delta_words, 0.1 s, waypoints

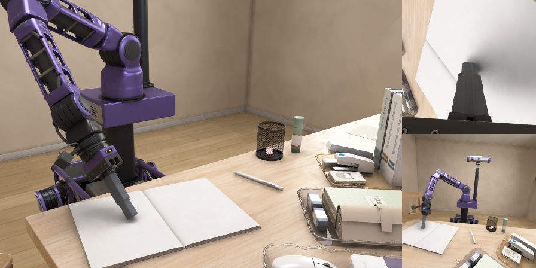R -139 420 721, 54 76 -35, -64 65 42, 0. Camera 1193, 1 32 95, 100 -2 0

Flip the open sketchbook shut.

R left 3 down 3 away 5 tipaway 0
